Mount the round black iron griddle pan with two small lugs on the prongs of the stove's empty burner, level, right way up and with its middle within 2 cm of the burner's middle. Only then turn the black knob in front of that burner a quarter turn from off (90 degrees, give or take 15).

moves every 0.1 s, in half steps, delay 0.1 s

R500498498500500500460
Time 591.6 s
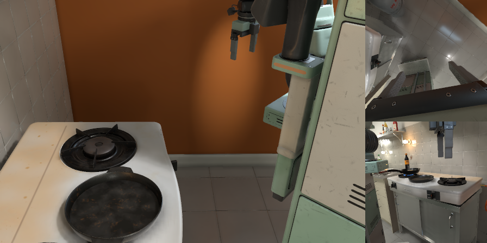C530 R558614570500600500568500573110e572501505

R488502486500496502460
R467510466498492502460
R443518444497486505500
R427524428497480507500
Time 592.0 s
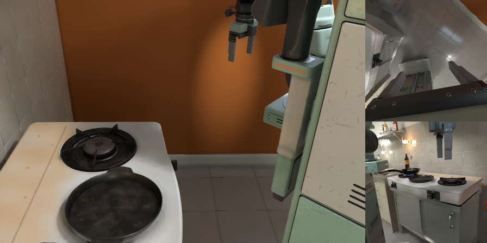C530 R551616564498600498563502577075e571501504

R420526419497476508460
R417528417495474511460
R415530417495474511460
R415532417495474511460
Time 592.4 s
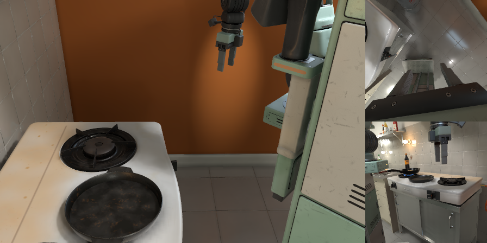C530 R537621550493600496551507586063e568501501

R415532415495472511460
R417532417494472511500
R417532417494474511500
R418530419495474511500
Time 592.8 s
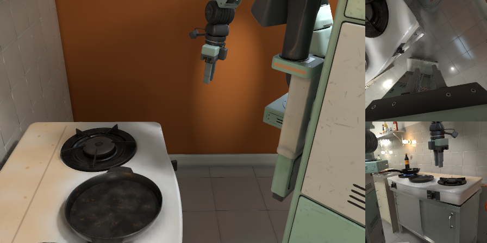C530 R520628535488599490534513593023e562502501

R417530417495474509500
R417528417495476509500
R415528417495476509500
R415526417495478511500
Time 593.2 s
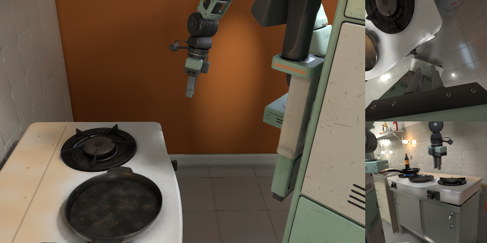C530 R502635517484597484515518597023e554506503

R417526415495478511500
R417528415495478511500
R417526417497478508500
R418526419497478508500
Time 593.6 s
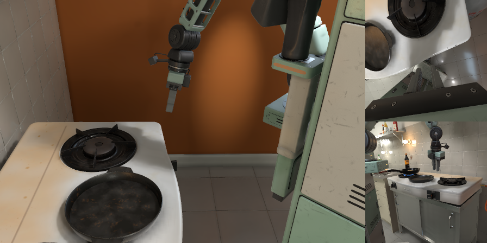C530 R488640503481596480501521598023e544511503

R418526419497478508500
R417526417495478509500
R417526417495478509500e437542483
R417526417495478509500
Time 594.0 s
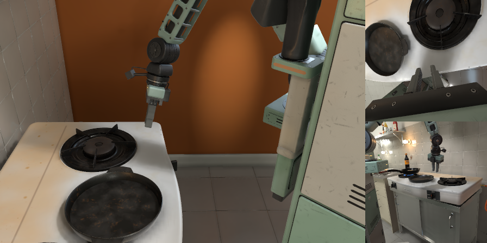C530 R472645488479594474486523596023e532519502

R419528417497476508500
R419528417497476510500
R421532416495472511500
R424534420494470511500
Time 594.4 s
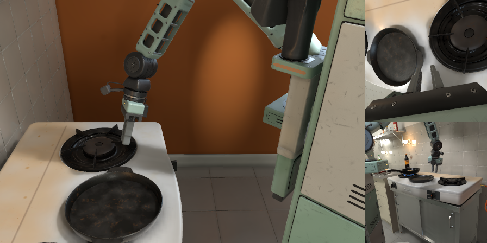C530 R456651472479593469469524592023e520529497

R438532436495470511500
R459526457495474511500
R480516477497482507500
hold
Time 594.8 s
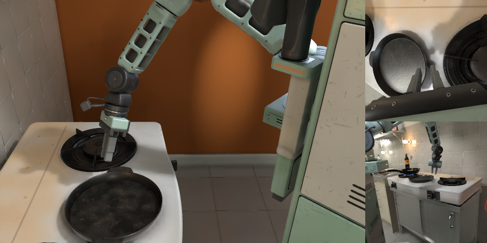C530 R447657463479590462452524584023e513539498

R501498496500498502500
hold
R502498500
hold
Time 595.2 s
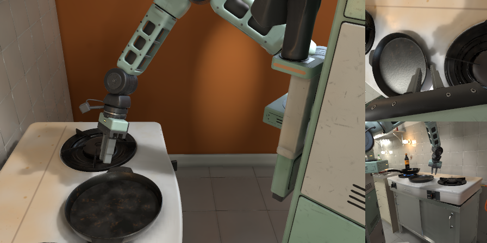C530 R446657462479590462451524584023e513539498

hold
R495506493
R483520482
R478536473
R480546471
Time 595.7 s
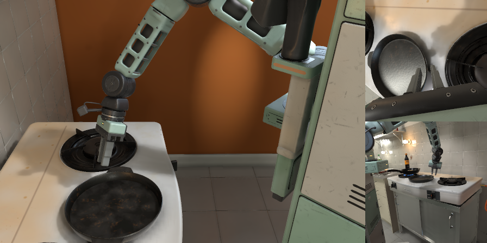C530 R444660460479590462451524584023e510542496

R484548474
R489544477500500500477
R493534483
R496522488
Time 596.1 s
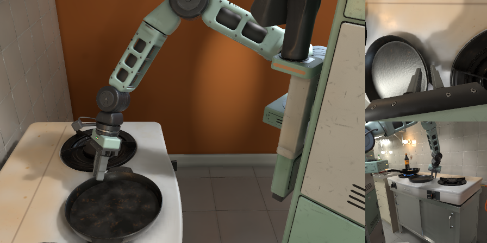C530 R441669455480590462451524583023e505550494

R497510494
R500502498
hold
hold
hold
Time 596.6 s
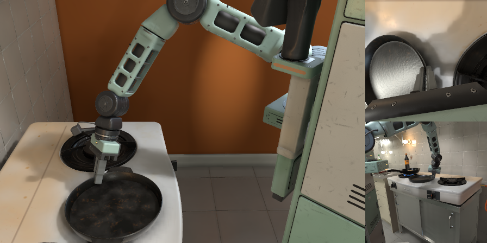C530 R441670454480590461450525583005e504551494

hold
R500488500505502503500
R500476500507502505500
R502460498511502508500
R506448497516504510500
R516438500518508512500
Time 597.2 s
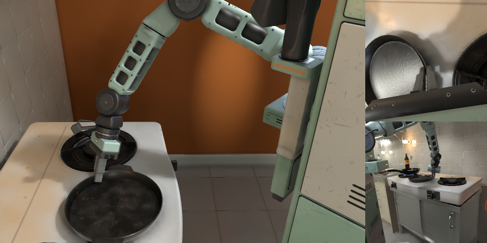C530 R441667454477591466450519585005e506545489

R525438503520510511500
R529448506518514512500
R529458506513514508500
R527474506507514503500
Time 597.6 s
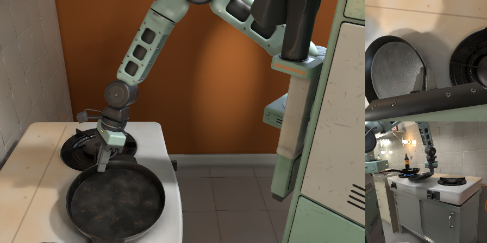C530 R445657455468593480456504590005e513532477

R523486505502510502500
R515494504500506500500
hold
hold
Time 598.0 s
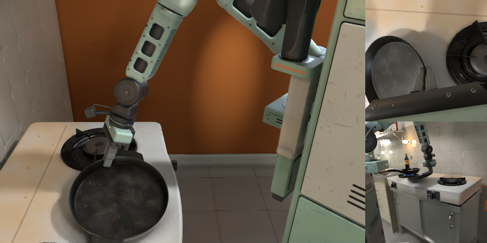C530 R449655457466593485463502593005e515529475

R504494497
hold
R499492506
R492492525
R481490551
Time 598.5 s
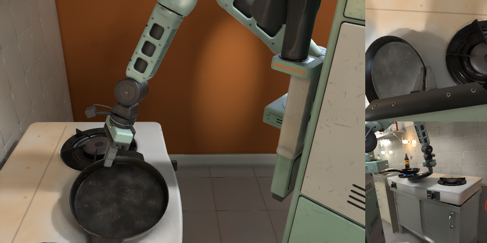C530 R448655458466593485462502593005e515530476

R471486577
R463486590
R461486597
R462486598
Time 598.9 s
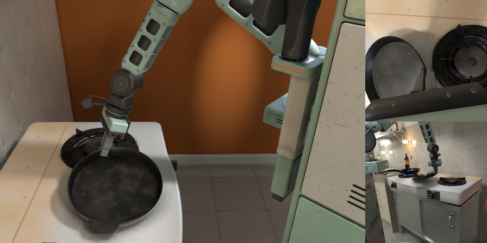C530 R442655473467593484462502593005e514532486

R463486596
R463486594e497524551
R463486590e497524547
R463486590496500501500e495532551
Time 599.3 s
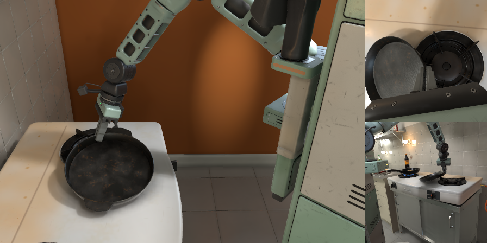C530 R434653493467593485462502592005e513537496

R463488592492500499500
R465490592485500496500
R464492590483502494500
R467498592483504494500
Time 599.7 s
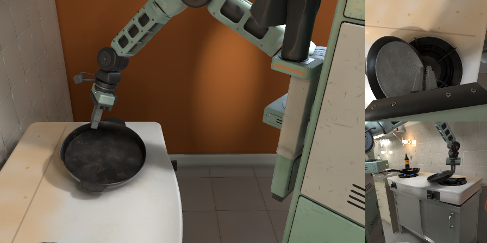C530 R428653508469593478460509591006e512546508

R469502581485504494500
R475504566485500496500
R479508553485500496500
R482510543488502498500
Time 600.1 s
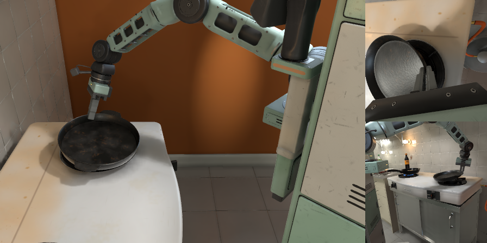C530 R423655522473592471462518591005e510560515

R487508536488502498500
R490506526490500497500
R495504519492500497500
R495506511492500499500
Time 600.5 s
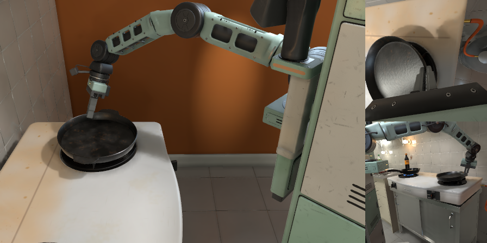C530 R420658527475590466463524590005e508571518

R499510506492500499500
R500510502492500499500
R500504498
hold
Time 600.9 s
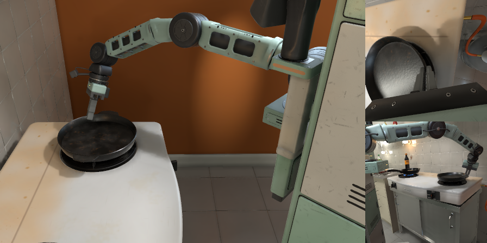C530 R420661529476590463464527589005e508576519

hold
R501500496496498503519
hold
hold
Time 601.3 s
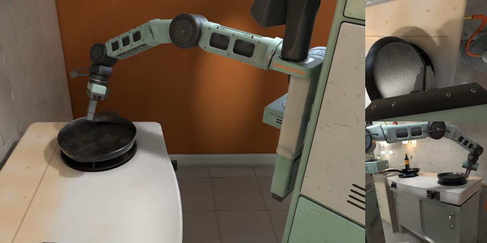C530 R420661528475589462464528589009e508577519

R502496498498500500500
hold
hold
hold
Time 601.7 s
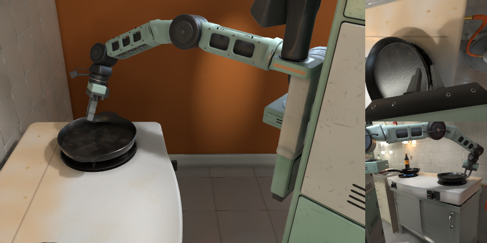C530 R420661528475589462464528589024e508577519

R502498498
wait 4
R502496498
R503496495
hold
hold
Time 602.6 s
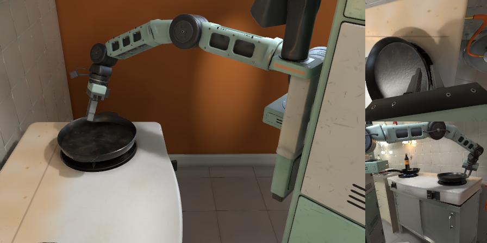C530 R420661528475589462464528589024e508577520

R500498500
hold
R505486503
R510466513
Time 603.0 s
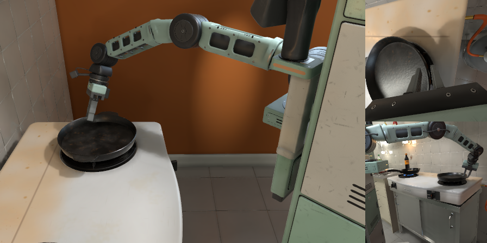C530 R420660528476589462464529589024e508576520

R512458516
R509472509e515486522
Re516502526
Re516514530
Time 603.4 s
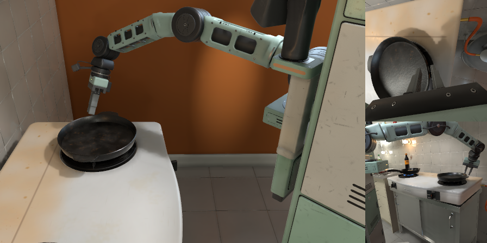C530 R422655530475589462464528589024e511573523

Re512518527
Re516518526
Re514522526
Re512524525
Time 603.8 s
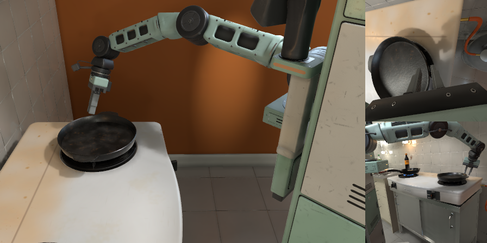C530 R422655530475589462464528589024e514576528

R500498498e513526522
Re513530522
Re515530520
Re513532518
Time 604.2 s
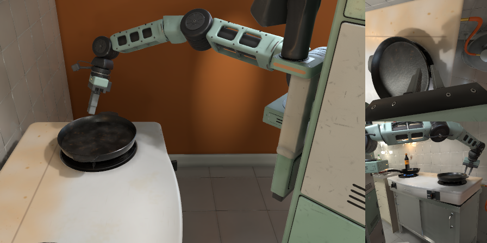C530 R422655530475589462464528589024e516581533

R502498498500500500513e510528515
R508494499499502508500e529512536
R520488501499504520500e566486565
R542484500499506533500e602468592
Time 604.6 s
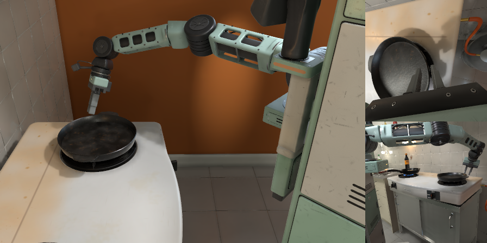C530 R423655531470587462464527589037e523584540

R564484493497508537500
R583490486497508535500
R598496482497508535500
R608500476497508535500
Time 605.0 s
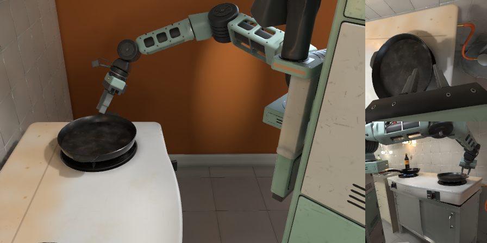C530 R435653529451579463463520591037e546576556

R615504473495508533500
R615506471494506531500
R615510471496506531500
R613514470496506531500
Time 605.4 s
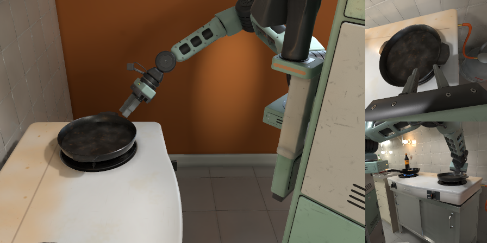C530 R456654525433565464464514592037e569571563

R613516470496506531500e593508517
R611520470496506531500e593526517
R609526468497506533500e595556515
R604534465495506533500e607588513
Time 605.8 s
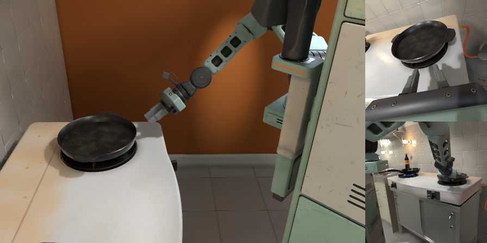C530 R480658519418547467467508594037e587574566

R600542463495506535500e620620505
R591548461495506535500e626644488
R581560456495508537500e611654474
R568572450495508537500e583654462
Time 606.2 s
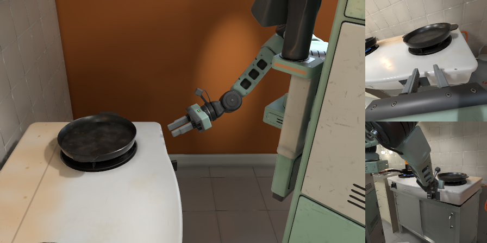C530 R497666513409528469469504595037e609600564

R551584446495506535500e542646458
R535586448494504531500e514630458
R520574455496502525500e493604465
R511554466498502516500e488572473
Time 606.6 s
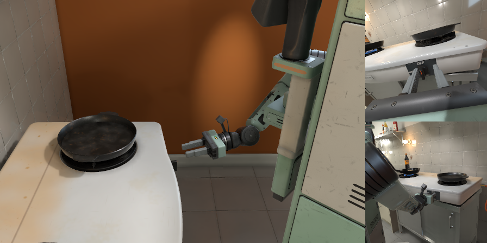C530 R506681504404506473473501596037e615625556

R503528481499502508500
hold
R500500498
hold
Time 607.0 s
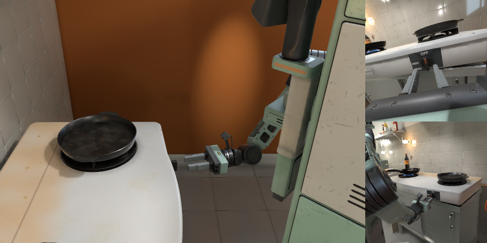C530 R507687501403500474474500597037e614630554

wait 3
R498500500
hold
hold
R500498498
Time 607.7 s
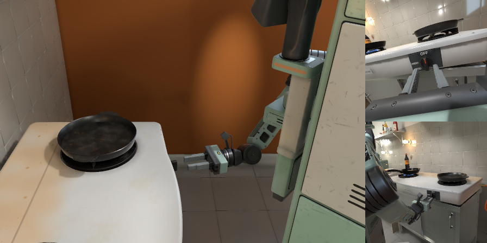C530 R506687501403500474474500597037e613630555

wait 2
Re487494506
Re472486514
Re458478520
R489500495e456486516
R468500490500498500500e456502506
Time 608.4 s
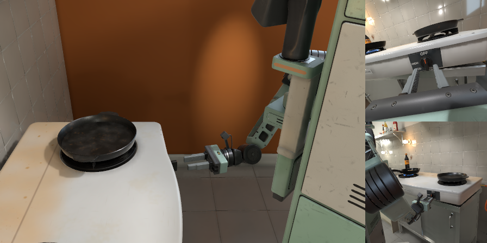C530 R506687501403500474474500597037e607627558

R454502486
R451500485
R460500486502500500464
R472498490e472504502
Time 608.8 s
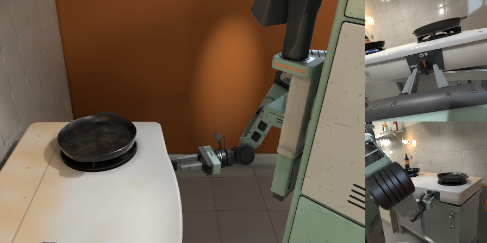C530 R498687499404500473473500596037e600630557

R485500494e474498504
hold
hold
R500498500
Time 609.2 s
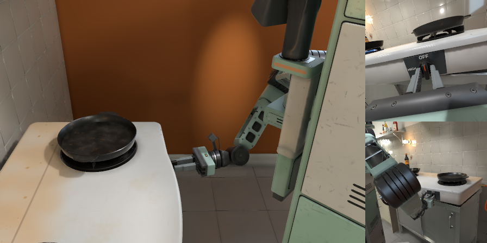C530 R495687498404500473473500596011e597630558

hold
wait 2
R500498500523498507500
R500498500551498515500
R500498500582498523500e488494504
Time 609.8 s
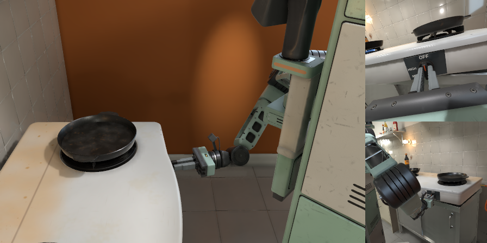C530 R495687498404500473473491596011e598630557

R500498500601498528500
R500498500612498532500
R500498500614498534500
R500498500614498532500e504502497
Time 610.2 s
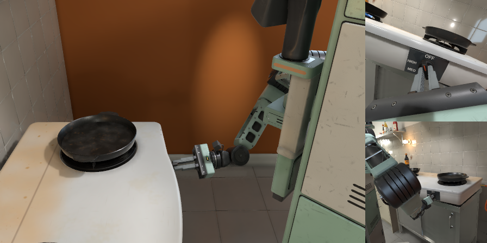C530 R495687498404500474482424563011e598630557

R500498500608498531500e498498500
R500498500591498527500
R500498500572498520500
R500498500544498512500
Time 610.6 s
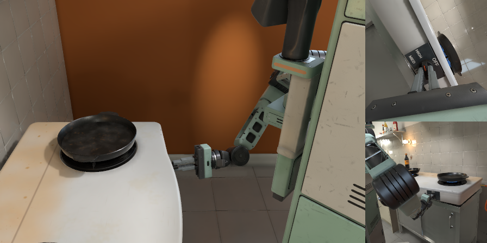C530 R495687498404500473496401513011e598631557

hold
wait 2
R500498500500500500525
hold
hold
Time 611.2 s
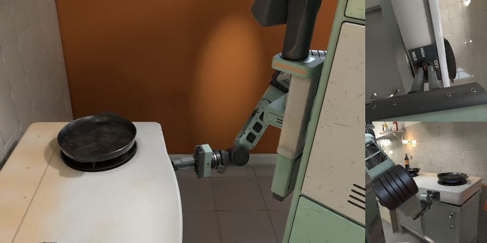C530 R495687498404500473500400500011e599631557

hold
hold
hold
R512500500
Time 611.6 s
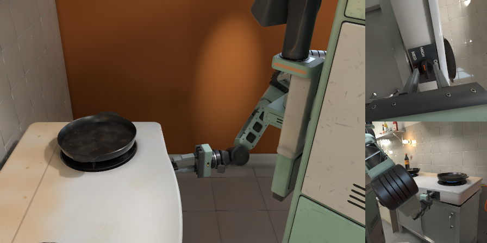C530 R495687498404500473500400500036e599631557

R535500507
R561498515
R576498519
R576498519
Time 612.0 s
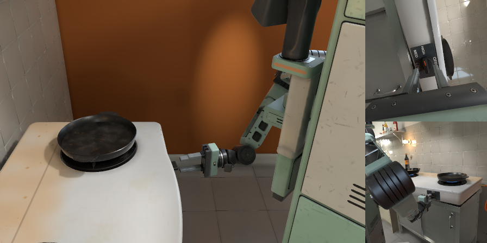C530 R507687501404500473500400500036e604626558

R565500517
R544498510
R523498505
hold
